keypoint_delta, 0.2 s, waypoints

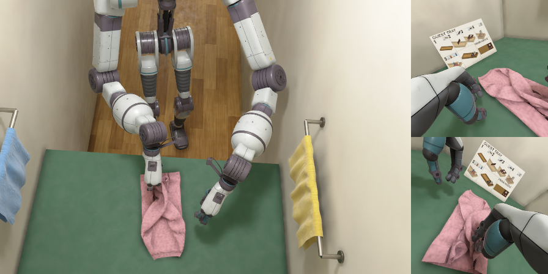R -41 1524 560, 0 100 -1, -6 -1 -100, 0, tips 21 43 152, 35 56 153, 6 57 153. L 148 1483 446, -25 97 7, 28 1 96, 30, tips 21 -33 153, 30 -83 155, 6 -83 155. Base. Camera 2385, 10 88 46, 99 -11 0

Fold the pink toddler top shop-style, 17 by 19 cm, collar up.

R495515506502500500501500500t503522493i493488494m500495497 L500500500501500504499500496t500500500i500500500m500499500
